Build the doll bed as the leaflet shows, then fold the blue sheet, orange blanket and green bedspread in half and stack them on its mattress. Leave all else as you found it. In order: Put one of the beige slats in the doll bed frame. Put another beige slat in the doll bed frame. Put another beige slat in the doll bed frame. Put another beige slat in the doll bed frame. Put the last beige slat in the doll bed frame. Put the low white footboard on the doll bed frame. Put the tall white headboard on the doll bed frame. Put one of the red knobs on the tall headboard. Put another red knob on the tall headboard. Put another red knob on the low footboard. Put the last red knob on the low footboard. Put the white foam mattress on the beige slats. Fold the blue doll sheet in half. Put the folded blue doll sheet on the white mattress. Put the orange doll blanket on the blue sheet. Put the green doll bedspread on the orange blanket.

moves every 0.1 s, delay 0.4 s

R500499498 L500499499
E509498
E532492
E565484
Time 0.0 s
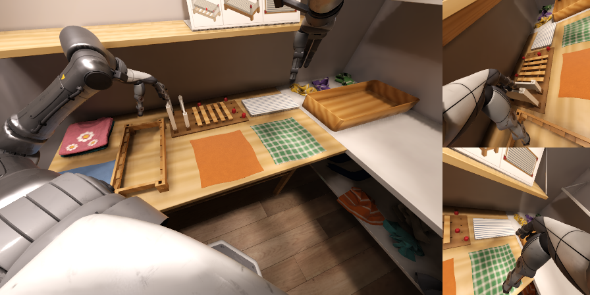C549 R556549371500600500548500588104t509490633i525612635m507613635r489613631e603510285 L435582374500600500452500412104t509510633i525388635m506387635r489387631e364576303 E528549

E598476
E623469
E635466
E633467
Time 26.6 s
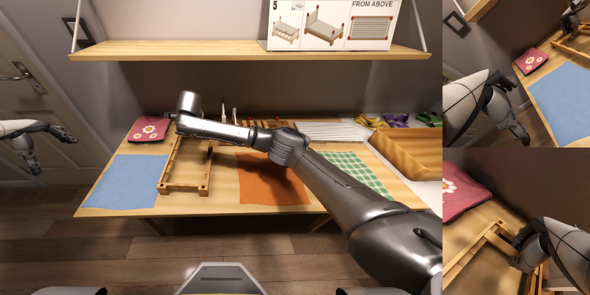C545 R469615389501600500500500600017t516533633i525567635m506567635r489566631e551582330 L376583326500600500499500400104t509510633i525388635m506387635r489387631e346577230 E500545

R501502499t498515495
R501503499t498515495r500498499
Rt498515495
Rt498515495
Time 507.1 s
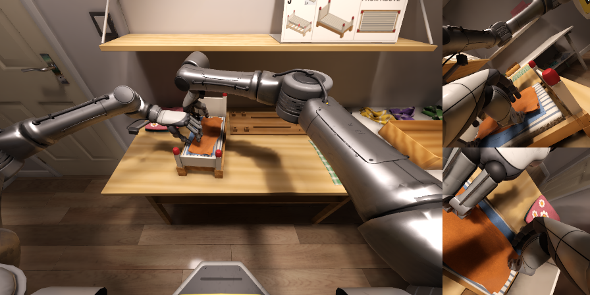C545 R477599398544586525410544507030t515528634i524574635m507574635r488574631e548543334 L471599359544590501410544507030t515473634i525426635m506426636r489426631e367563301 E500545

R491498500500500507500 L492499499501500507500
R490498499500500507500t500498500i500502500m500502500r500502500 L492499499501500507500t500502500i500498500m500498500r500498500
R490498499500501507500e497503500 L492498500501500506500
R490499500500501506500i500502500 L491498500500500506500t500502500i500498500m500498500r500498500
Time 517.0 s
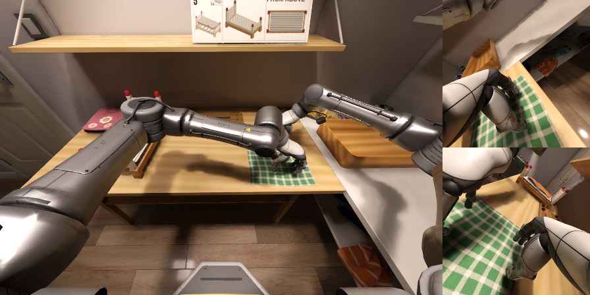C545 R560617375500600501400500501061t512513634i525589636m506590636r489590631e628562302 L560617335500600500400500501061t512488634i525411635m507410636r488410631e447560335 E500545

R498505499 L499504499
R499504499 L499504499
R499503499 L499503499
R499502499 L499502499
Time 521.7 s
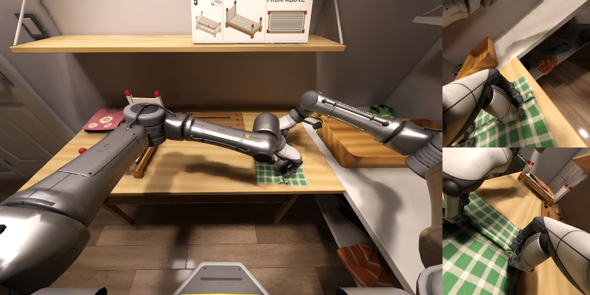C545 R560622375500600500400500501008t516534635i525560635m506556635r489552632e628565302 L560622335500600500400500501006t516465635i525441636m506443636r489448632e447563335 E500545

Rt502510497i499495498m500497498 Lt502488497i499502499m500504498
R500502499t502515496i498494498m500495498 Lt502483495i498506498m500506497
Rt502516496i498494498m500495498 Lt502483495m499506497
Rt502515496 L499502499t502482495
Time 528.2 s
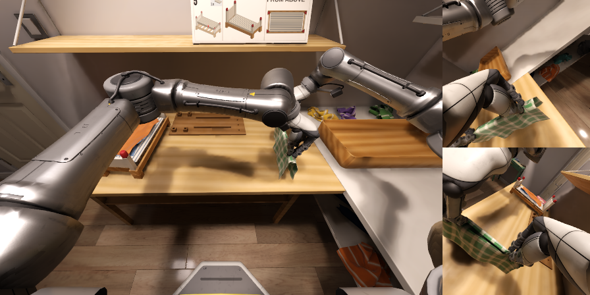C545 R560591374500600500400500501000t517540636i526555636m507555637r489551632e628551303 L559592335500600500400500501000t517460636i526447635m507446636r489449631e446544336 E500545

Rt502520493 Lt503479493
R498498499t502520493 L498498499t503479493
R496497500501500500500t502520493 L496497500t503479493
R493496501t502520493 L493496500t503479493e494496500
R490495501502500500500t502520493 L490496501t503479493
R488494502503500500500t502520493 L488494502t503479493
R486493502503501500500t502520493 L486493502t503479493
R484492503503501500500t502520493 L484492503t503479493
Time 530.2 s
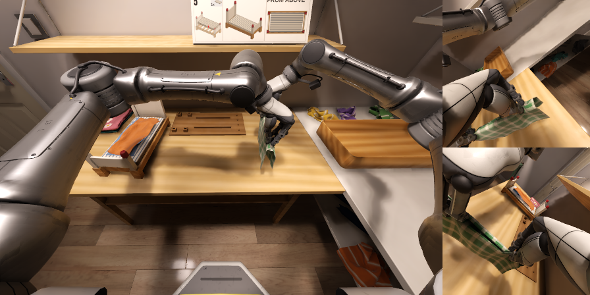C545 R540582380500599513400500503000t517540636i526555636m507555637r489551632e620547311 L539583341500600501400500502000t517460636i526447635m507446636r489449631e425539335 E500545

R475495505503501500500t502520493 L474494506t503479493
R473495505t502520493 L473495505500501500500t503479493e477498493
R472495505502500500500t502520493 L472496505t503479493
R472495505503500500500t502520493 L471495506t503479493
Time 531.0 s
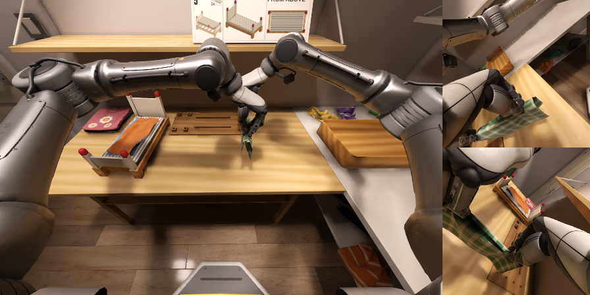C545 R520577386501598521400500504000t517540636i526555636m507555637r489551632e607546321 L518577346501600502400501504000t517459636i526447635m507446636r489449631e407537329 E500545

R473495506503501500500t502520493 L472495506t503479493
R473495505t502520493 L472495505500500501500t503479493
R473496505502500500500t502520493 L472495505t503479493
R473495505503500500500t502520493 L472496506t503479493
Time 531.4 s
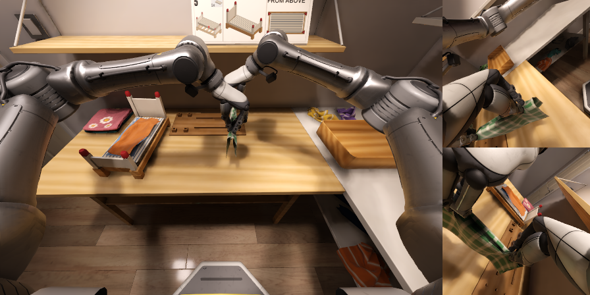C545 R508577389501597524400500505000t517540636i526555636m507555637r489551632e598545325 L506576349501600503400501505000t517459636i526447635m507446636r489449631e397538325 E500545

R473495505503501500500t502520493 L472496506501501500500t503479493
R473495506503501500500t502520493 L472496506t503479493
R473495505503500500500t502520493 L473495506t503479493e486498489
R474496505503500500500t502520493e475496505 L474495506t503479493e487497489
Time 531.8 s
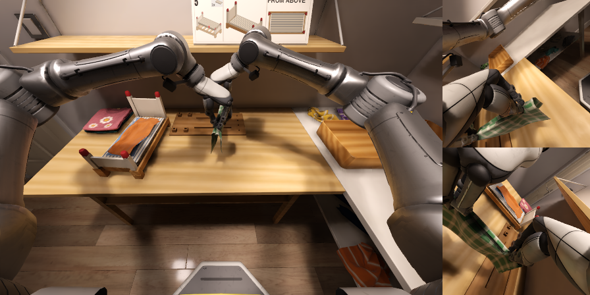C545 R496575392502596527400500505000t517540636i526555636m507555637r489551632e588544329 L494575352501600504400500505000t517459636i526447635m507446636r489449631e388538320 E500545

R474496505503501501500t502520493 L474495505t503479493
R476495505t502520493 L476496505500501501500t503479493
R480496504502500500500t502520493 L479496504t503479493
R485497503502500500500t502520493 L483497503t503479493
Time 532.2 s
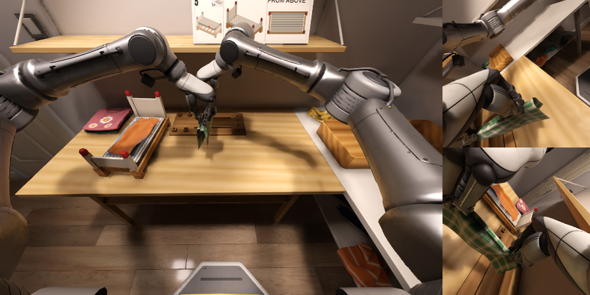C545 R484573395502595530400501506000t517540636i526555636m507555637r489551632e577541332 L482572356501600505400501506000t517459636i526447635m507446636r489449631e381537314 E500545

R489497502502500500500t502520493 L489498502t503479493
R493498501t502520493 L494498501t503479493
R498499499501500501500t502520493 L498498500t503479493
Rt502520493 Lt503479493
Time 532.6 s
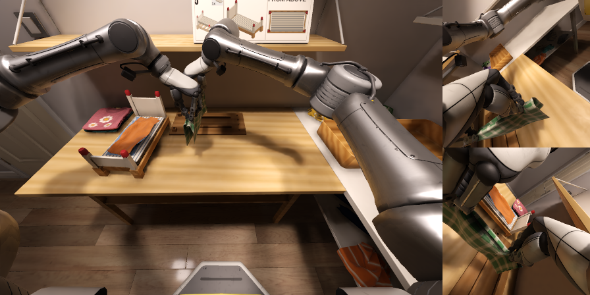C545 R474571398503594533400500507000t517540636i526555636m507555637r489551632e568540334 L471571358501600505400501507000t517459636i526447635m507446636r489449631e376537310 E500545

Rt502520493 Lt503479493
Rt502520493 L501499498501500500500t503479493
Rt502520493 Lt503479493
Rt502520493 L501499499t503479493
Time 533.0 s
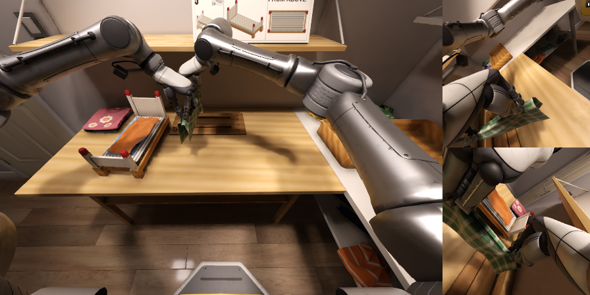C545 R471571399502594534400500507000t517540636i526555636m507555637r489551632e566540334 L468571359501600505400500507000t517459636i526447635m507446636r489449631e376537310 E500545

Rt502520493 Lt503479493
Rt502520493 Lt503479493
R503499499t502520493 L503499499t503479493
R503499499t502520493 Lt503479493
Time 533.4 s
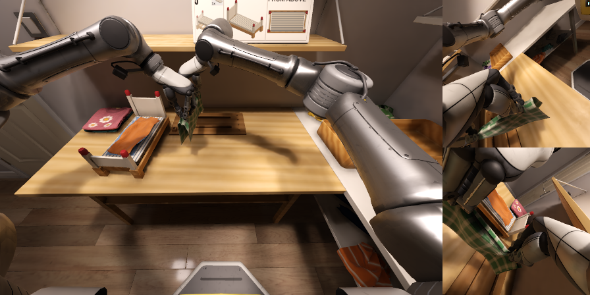C545 R471571399502594534400500507000t517540636i526555636m507555637r489551632e566540334 L468570359501600505400500507000t517459636i526447635m507446636r489449631e375537310 E500545

Rt502520493 Lt503479493
Rt502520493 Lt503479493
R501499499t502520493 Lt503479493
Rt502520493 Lt503479493
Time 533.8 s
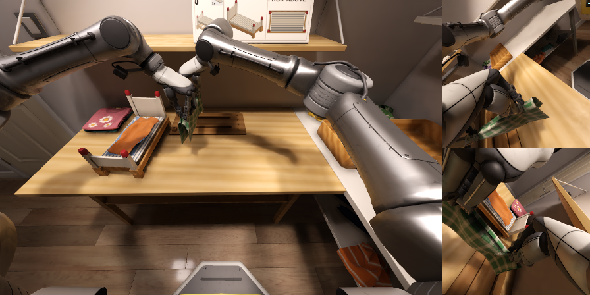C545 R471571399502594534400500507000t517540636i526555636m507555637r489551632e567540334 L469571359501600505400500507000t517459636i526447635m507446636r489449631e376537310 E500545

Rt502520493 L502499499t503479493
Rt502520493 Lt503479493
Rt502520493 Lt503479493 B500503500
Rt502520493 Lt503479493 B500511500
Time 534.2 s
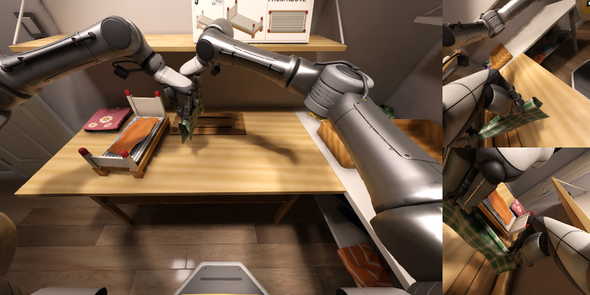C545 R471571399502594534400500507000t517540636i526555636m507555637r489551632e567540334 L469571359501600505400500507000t517459636i526447635m507446636r489449631e376537310 E500545

Rt502520493 Lt503479493 B500522500
Rt502520493 Lt503479493 B500533500
Rt502520493 Lt503479493 B499543500
Rt502520493 Lt503479493 B499551499
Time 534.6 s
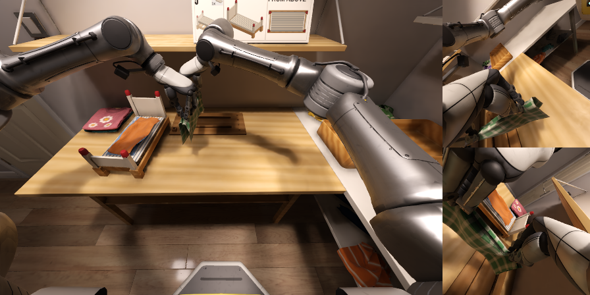C545 R471571399502594534400499507000t517540636i526555636m507555637r489551632e565540334 L469570359500600505400500507000t517459636i526447635m507446636r489449631e374537310 E500545

Rt502520493 Lt503479493 B499557499
Rt502520493 Lt503479493 B499562500
Rt502520493 Lt503479493 B499564500
Rt502520493 Lt503479493 B500563500
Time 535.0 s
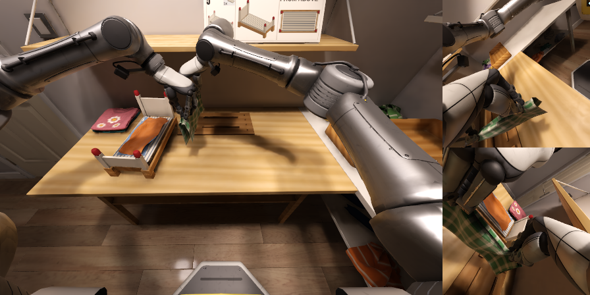C545 R471571399502594534400499507000t517540636i526555636m507555637r489551632e563540334 L469571359500600505400500507000t517459636i526447635m507446636r489449631e372537310 E500545

Rt502520493 Lt503479493 B500562500
Rt502520493 Lt503479493 B499559500
Rt502520493 Lt503479493 B499553500
Rt502520493 Lt503479493 B499545500
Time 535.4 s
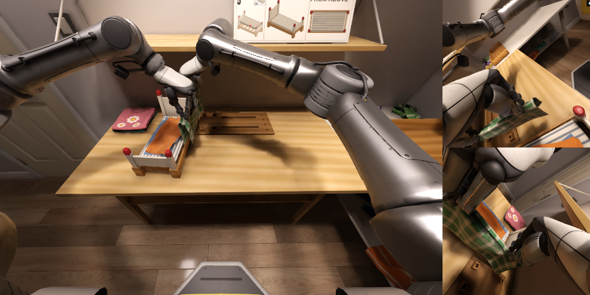C545 R471571399502594534400500507000t517540636i526555636m507555637r489551632e563540334 L469571359501600505400500507000t517459636i526447635m507446636r489449631e373537310 E500545

Rt502520493 Lt503479493 B500536500
Rt502520493 Lt503479493 B500527500
Rt502520493 Lt503479493 B500516500
Rt502520493 Lt503479493
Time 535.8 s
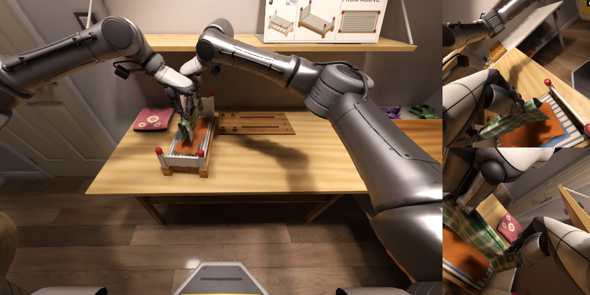C545 R472571399502594534400500507000t517540636i526555636m507555637r489551632e566540334 L469571359501600505400501507000t517459636i526447635m507446636r489449631e375537310 E500545

Rt502520493 Lt503479493
Rt502520493 Lt503479493
Rt502520493 Lt503479493
Rt502520493 Lt503479493
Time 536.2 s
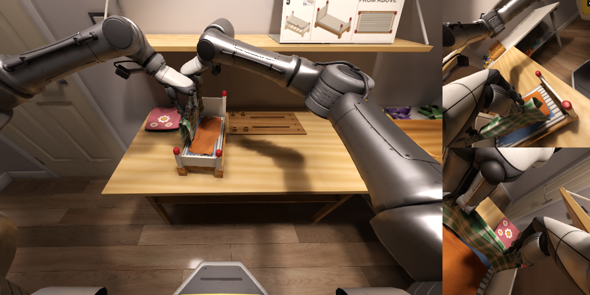C545 R472571399502594534400500507000t517540636i526555636m507555637r489551632e568540334 L470571359501600505400501507000t517459636i526447635m507446636r489449631e377537310 E500545

Rt502520493 Lt503479493
Rt502520493 Lt503479493
Rt502520493 Lt503479493
Rt502520493 Lt503479493
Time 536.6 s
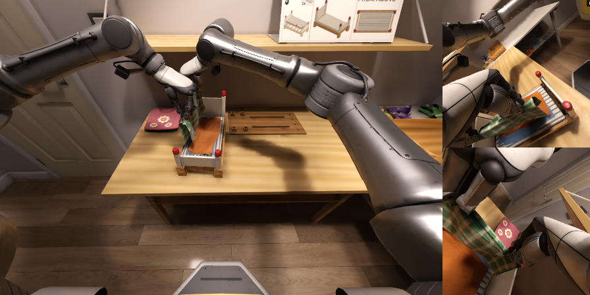C545 R471571399502594534400500507000t517540636i526555636m507555637r489551632e566540334 L469571359501600505400500507000t517459636i526447635m507446636r489449631e375537310 E500545

Rt502520493 Lt503479493
Rt502520493 Lt503479493
Rt502520493 Lt503479493
Rt502520493 Lt503479493
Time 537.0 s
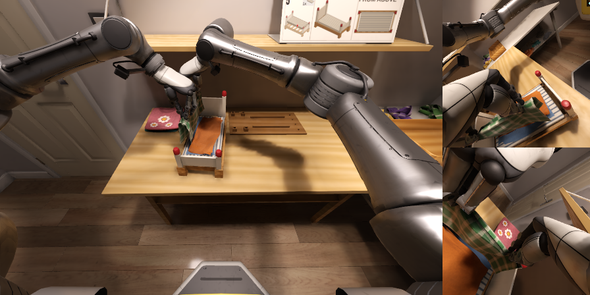C545 R471571399502594534400500507000t517540636i526555636m507555637r489551632e567540334 L469570359501600505400500507000t517459636i526447635m507446636r489449631e376537310 E500545

Rt502520493 Lt503479493
Rt502520493 Lt503479493
Rt502520493 Lt503479493
Rt502520493 Lt503479493
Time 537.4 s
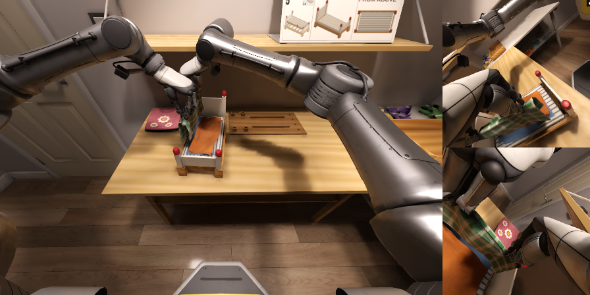C545 R471571399502594534400500507000t517540636i526555636m507555637r489551632e567540334 L469571359501600505400500507000t517459636i526447635m507446636r489449631e376537310 E500545

Rt502520493 Lt503479493
Rt502520493 Lt503479493
Rt502520493 Lt503479493
Rt502520493 Lt503479493
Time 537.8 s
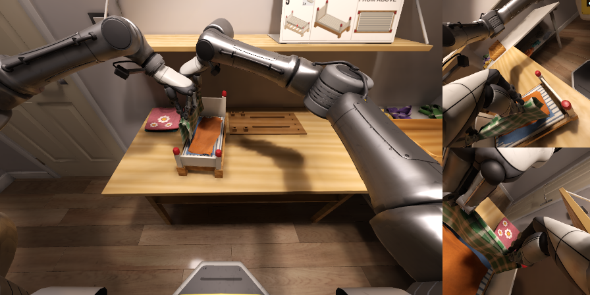C545 R471571399502594534400500507000t517540636i526555636m507555637r489551632e567540334 L469571359501600505400500507000t517459636i526447635m507446636r489449631e376537310 E500545

Rt502520493 Lt503479493
Rt502520493 Lt503479493
Rt502520493 Lt503479493
Rt502520493 Lt503479493
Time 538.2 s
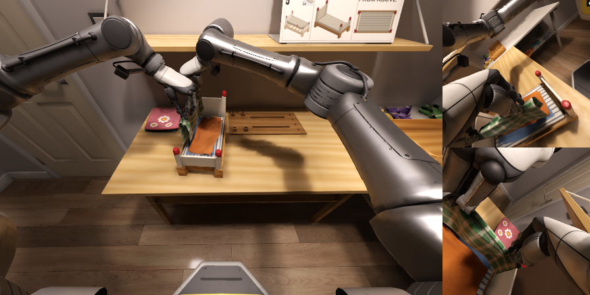C545 R471571399502594534400500507000t517540636i526555636m507555637r489551632e567540334 L469571359501600505400500507000t517459636i526447635m507446636r489449631e376537310 E500545

Rt502520493 Lt503479493
Rt502520493 Lt503479493
R501500499500500501500t502520493 L501500499500500502500t503479493
R501501499500500503500t502520493 L501501499500500503500t503479493
R502502499500500505500t502520493 L502502499501500504500t503479493
R502503498500500506500t502520493 L502503499501500506500t503479493
R501504498500500507500t502520493 L502503498500500508500t503479493
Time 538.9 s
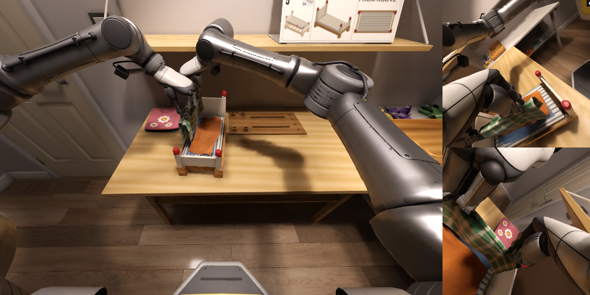C545 R471571399502594534400500507000t517540636i526555636m507555637r489551632e567541334 L469571359500600505400500507000t517459636i526447635m507446636r489449631e376537310 E500545

R500504499501500508500t502520493 L501503498500500508500t503479493
R501505499501500508500t502520493 L501504499501500508500t503479493
R501505499500500508500t502520493 L502504499501500508500t503479493
R501505499500500509500t502520493 L502503498501500509500t503479493
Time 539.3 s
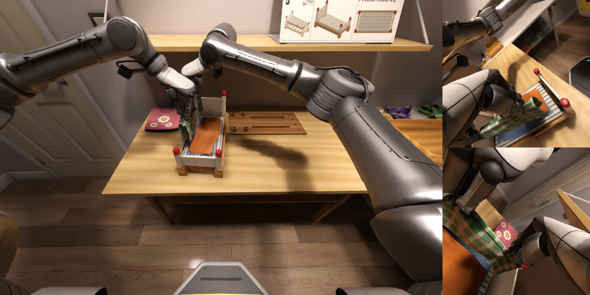C545 R471572399495594534401492507000t517540636i526555636m507555637r489551632e570545334 L469572359493600506401492507000t517459636i526447635m507446636r489449631e379535312 E500545

R501505499500500509500t502520493 L502504498501500509500t503479493
R501505499500500508500t502520493 L502504499501500508500t503479493
R501505499500500508500t502520493 L501504499500500508500t503479493
R501504498501500507500t502520493 L501504498500500507500t503479493
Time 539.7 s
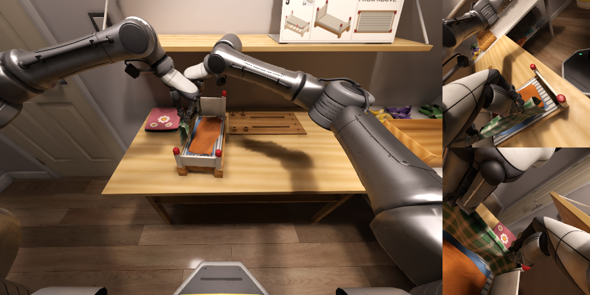C545 R471575399484592535402480507000t517540636i526555636m507555637r489551632e575552333 L468574359481598507402480507000t517459636i526446635m507446636r489449631e382533315 E500545

R501503498501500506500t502520493 L501503498501500506500t503479493
R501502499500500505500t502520493 L501502498501500505500t503479493
R501501499t502520493 L501501499500500503500t503479493
R501500499500500501500t502520493 L501500499t503479493
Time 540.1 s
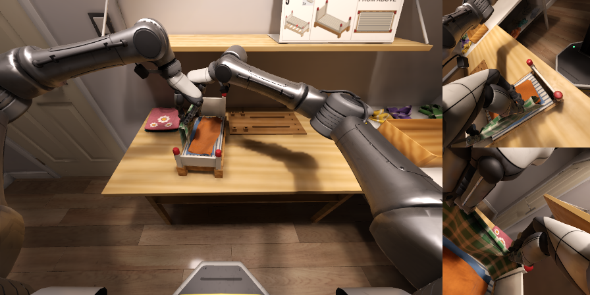C545 R470577399472590535406468507000t517540636i526554636m507555637r489551632e578559332 L468576359469595507405468507000t517459636i526446636m507446636r489449631e386532317 E500545

Rt502520493 Lt503479493
Rt502519493 Lt503479493
Rt502519493 Lt503479493
Rt502519493 Lt503479493
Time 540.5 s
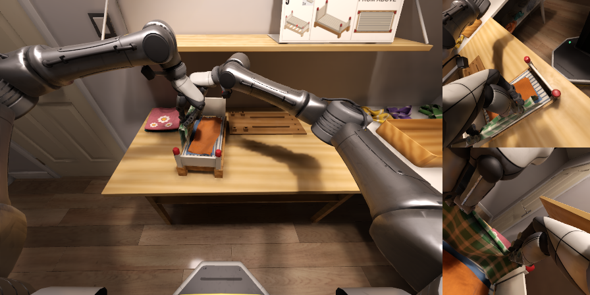C545 R470578399467588535407463507000t517540636i526554636m507555637r489551632e580561331 L468577359463593508408462506000t517459636i526446636m507446636r489449631e388531319 E500545

Rt502519493 Lt503479493
R499499499t502520493 L499499498t503479493
Rt502520493 Lt503479493
Rt502520493 Lt503479493
Rt502519493 Lt503479493
Rt502519493 Lt503479493
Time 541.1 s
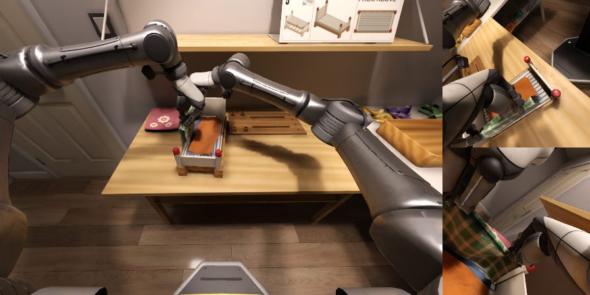C545 R470578399467588535408463507000t517540635i525554636m507555637r489551632e579561331 L468577359463593508408462506000t517459636i526446636m507446636r489449631e388531318 E500545

Rt502520493 Lt503479493
Rt502520493 Lt503479493
Rt502520493 Lt503479493
Rt502520493 Lt503479493
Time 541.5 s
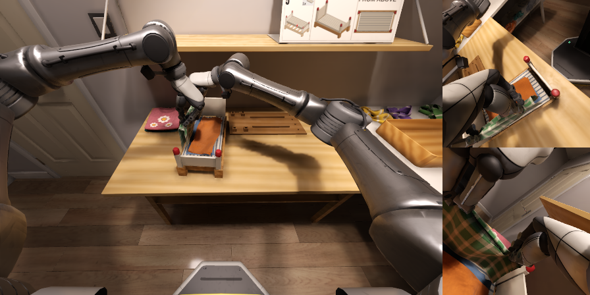C545 R470578399467588535408463507000t517540635i525554636m507555637r489551632e579561331 L468577359463593508408462506000t517459636i526446636m507446636r489449631e388531318 E500545

R500500498t502520493 L500500499t503479493
R499500498t502520493 L500501499t503479493
R498501499t502520493 L499502499t503479493
R497502499500500501500t502519493 L499502499500500501500t503479493
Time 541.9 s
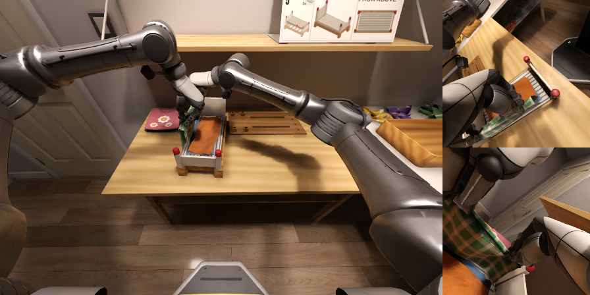C545 R470578399467588535408463507000t517540635i525554636m507555637r489551632e579561331 L468577359463593508408462506000t517459636i526446636m507446636r489449631e388531318 E500545

R496504499t502519493 L498503499t503479493
R496504499501500501500t502519493 L499503499t503479493
R497503499t502519493 L499504499500500501500t503479493
R499503499500500501500t502519493 L500504499t503479493
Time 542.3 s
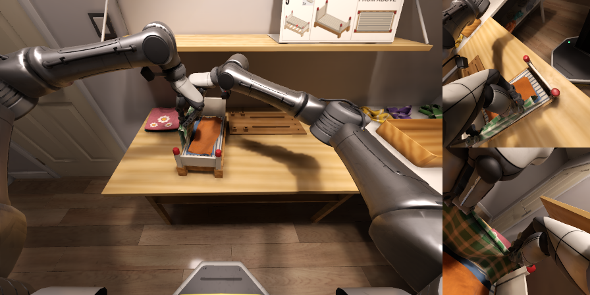C545 R469579399467588535408462507000t517540635i525554636m507555637r489551632e579562331 L467578359463592508408462506000t517459636i526446636m507446636r489449631e388531318 E500545

R503504499t502519493 L502504499501500501500t503479493
R506505499499499501500t502519493 L505504499501500501500t503479493
R509504498499499502500t502519493 L506504498500500501500t503479493
R510504498t502519493 L507505498500500502500t503479493
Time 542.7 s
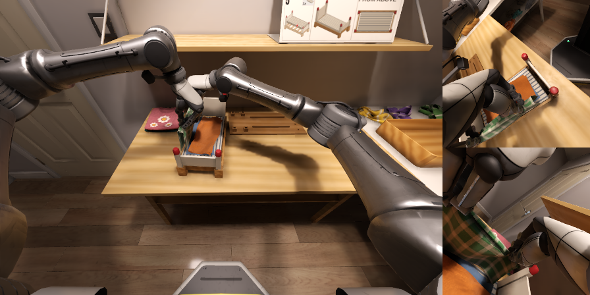C545 R467581399466587535408461507000t517540635i525554636m507555637r489551632e578564331 L466580359461592508408461507000t517459636i526446636m507446636r489449631e387532318 E500545

R510503498500500501500t502519493 L508505498t503479493
R511503498499500502500t502520493 L509504498500500501500t503480493
R512503498t502519493 L510503498500500501500t503480493
R512503499499499501500t502519493 L510503499t503479493e510500506
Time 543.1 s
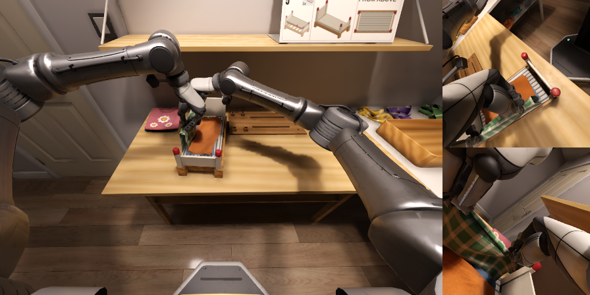C545 R470583399464587534409459506000t517540635i525554636m507555637r489551632e581566330 L468583359460591508409459506000t517459636i526446636m507446636r489449631e389533320 E500545

R512503499500499501500t502519493 L510504498501500502500t502480493e511498506
R512503498499500502500t502519493 L509504498t502480493
R512503498t502519493 L510504498500500501500t502480493
R511504498499499501500t502519493e506501498 L510504498t502480493
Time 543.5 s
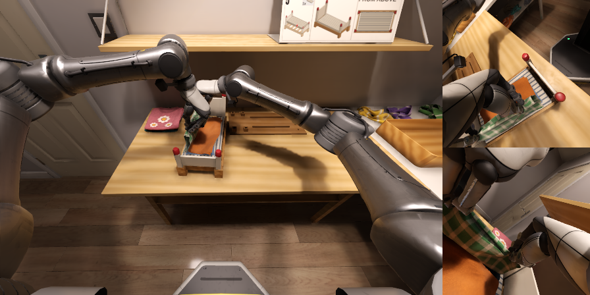C545 R475585398462586533410457506000t517540635i525554636m507555637r489551632e585568329 L472585359458591508410458506000t517459636i526446636m507446636r489449631e393533322 E500545

R510505498t502519493 L509505498t502479493
R510504499499499500500t502519493 L509505498t502479493
R510504499498499501500t502519493 L509505498500500501500t502480493
R510504499t502519493 L509505499t502480493
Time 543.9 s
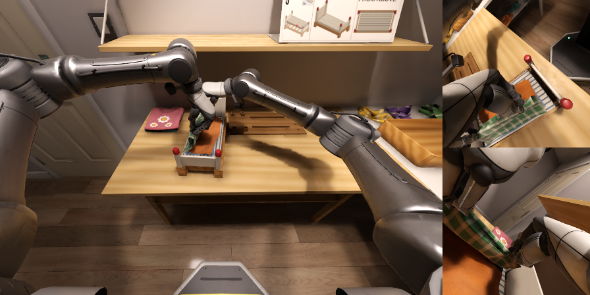C545 R480587398460586531411456506000t517540635i525554636m507555637r489551632e589570327 L476587358456590508411456506000t517459636i526446636m507446636r489449631e396534324 E500545

R510505498499500500500t502519493 L509505499t502479493
R510505498498499500500t502519493 L509505498t502479493
R509504499t502519494 L508505498501500501500t502480493
R509504499499499501500t502519494 L508506498t502480493
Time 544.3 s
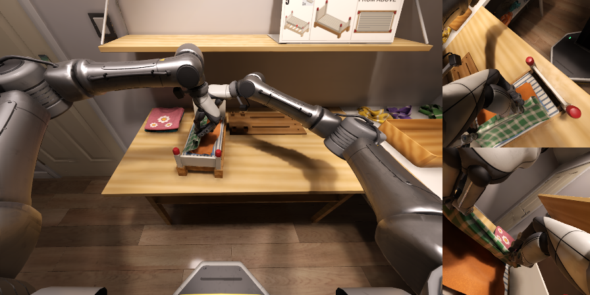C545 R484589398458586529411455506000t517540635i525554636m507555637r489551632e592571326 L480590358455589508411455506000t517459636i526446636m507446636r489449631e400535326 E500545

R509505498t502519494 L508506498t502479493
R509505498499500500500t502519493 L508505499t502479493
R509505498499500500500t502519493 L508505499t502480493
R509505499499499501500t502519493 L507505498t502480493
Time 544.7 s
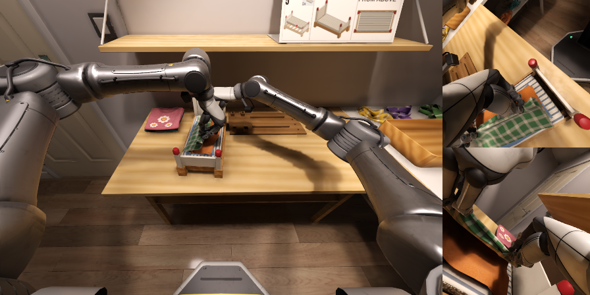C545 R488592397457586527411454506000t517540635i525554636m507555637r489551632e594573324 L484593358454589509411454506000t517459636i526446636m507446636r489449631e403536328 E500545

R508505499499499501500t502519493 L507505498500500501500t502479493
R507505498t502519493 L507505498t502479493
R506503498499500500500t502519493 L506504498t502480493
R504501499t502519493 L504503499t502480493
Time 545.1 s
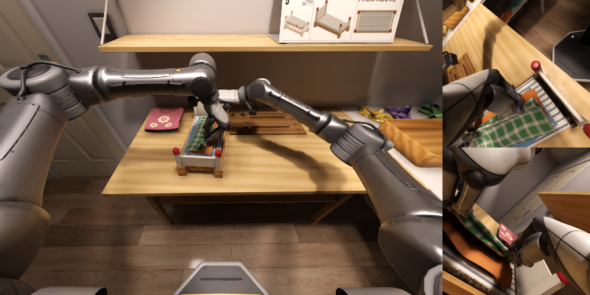C545 R492594397456586526412453506000t517540635i525554636m507555637r489551632e596575323 L488595358454589509411454506000t517459636i526446636m507446636r489449631e406538329 E500545

R502500499t502519493 L501501499t502480493
Rt502519493 Lt502480493
Rt502519493 Lt502479493
Rt502519493 Lt502479493
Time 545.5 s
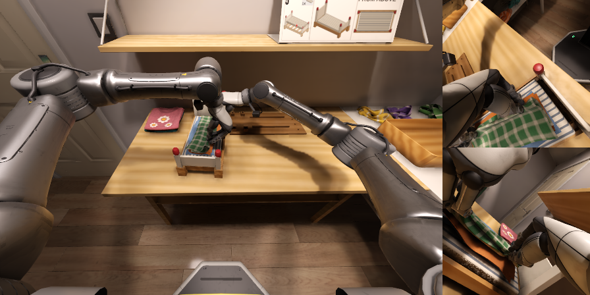C545 R495596397456586524412453507000t517540635i525554636m507555637r489551632e598576322 L490597358454588508412453506000t517459636i526446636m507446636r489449631e409539330 E500545

Rt502519493 Lt502480493
Rt502519493 Lt502480493
R499499499t502519493 Lt502479493
Rt502519493 L499499499t502479493
R499499499t502519493 Lt502480493
Rt502519493 Lt502480493
Rt502519493 Lt502479493
Rt502519493 Lt502479493
Rt502519493 Lt502480493
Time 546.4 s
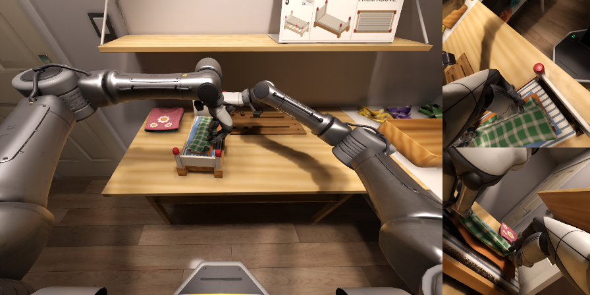C545 R495597397456586524412453507000t517540635i525554636m507555637r489551632e598576322 L490597358454588508412453506000t517459636i526446636m507446636r489449631e409539330 E500545

Rt502519493 L500499499t502480493
Rt502519493 L501499499500500501500t502479493
R500499499500500501500t502519493 L503499499t502479493
Rt502519493 L504499498t502480493
R500500499t502519493 L504499498t502480493
Rt502519493 L503499499t502480493
Rt502519493 L503500499500500501500t502479493
R500499498501500501500t502519494 L503500499t502479493
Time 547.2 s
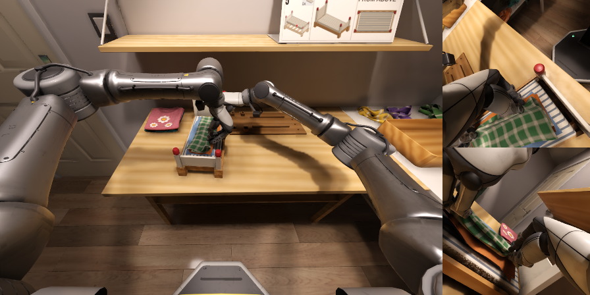C545 R495597397455586524412452507000t517540635i525554636m507555637r489551632e598577321 L491597358453588508412452506000t517459636i526446636m507446636r489449631e410539331 E500545

Rt502519494 L502499499t502480493
R500500499t502519493 L501498498t502480493
Rt502519493 Lt502480493
Rt502519493 L500499499t502480493
